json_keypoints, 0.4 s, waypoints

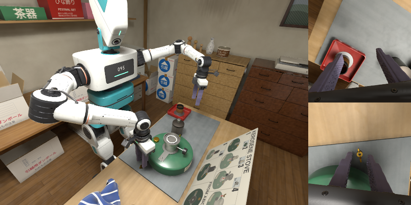R 461 -180 57, 0 0 -100, -98 21 0, 34. L 486 329 182, 0 0 -100, 64 -77 0, 75. Base. Camera 755 -507 682, -50 68 -54, 79 61 5
{"right": {"points": [461.5, -179.9, 176.7, 487.6, -185.3, 56.6, 434.8, -173.8, 56.8]}, "left": {"points": [485.5, 329.6, 302.4, 516.3, 293.0, 182.5, 454.9, 365.9, 182.4]}, "base": [0.0, 0.0, 0.000]}

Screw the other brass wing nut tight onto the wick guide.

{"right": {"points": [462.0, -179.6, 145.7, 488.0, -185.0, 25.6, 435.1, -173.4, 25.8]}, "left": {"points": [485.7, 329.9, 302.2, 516.5, 293.2, 182.3, 455.1, 366.2, 182.2]}}
